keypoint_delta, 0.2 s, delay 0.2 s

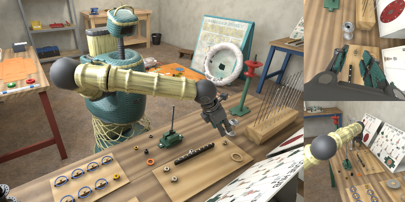R 296 508 625, 50 84 21, 33 4 -94, 42. Base. Camera 622, 0 52 85, 100 0 0

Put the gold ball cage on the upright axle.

R531536498499492515518487523
